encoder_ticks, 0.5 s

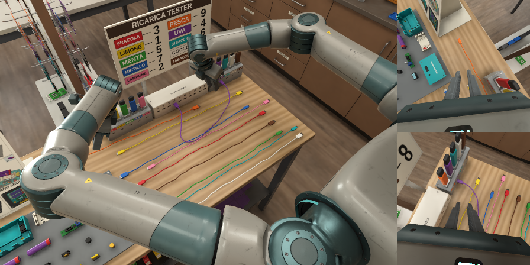R joints 89 10 -101 69 -103 95 -45, 726 -106 111, 10 -37 -92, -97 -26 0, 23. L joints 91 42 -104 83 -109 85 -67, 722 408 109, 14 36 -92, 93 -36 1, 21. Torso joints 794. Base. Camera 92 415 876, 49 -35 -80, -57 -82 1
3062,2157,894,2836,875,3127,1539,23,3080,2527,870,2993,803,3015,1288,21,794,0,0,2048

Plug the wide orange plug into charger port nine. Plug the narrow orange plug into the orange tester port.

3046,2085,916,2715,921,3186,1695,23,3071,2566,878,2889,825,3043,1332,21,794,0,0,2048
